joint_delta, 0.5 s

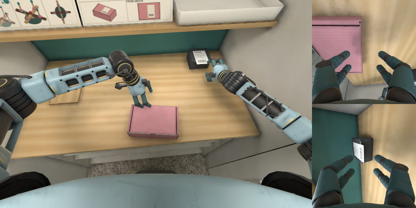R joints 30 50 -48 91 10 -32 -126, 645 -294 122, 86 6 -50, -50 -3 -87, 47, tips 19 -31 131, 19 31 131, -19 31 131, -19 -31 131. L joints 68 35 -84 98 -101 69 57, 463 43 118, 1 -31 -95, 100 -6 3, 63, tips 19 40 131, 19 -39 131, -19 -39 131, -19 39 131. Torso joints 824. Base. Head 0 60. Camera 122 -3 647, 50 0 -86, 0 -100 0

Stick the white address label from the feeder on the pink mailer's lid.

R521466487444500522485500i500500500m500500500r500500500 L500500500500500500500501t500500500i500500500m500500500r500500500 B500500500
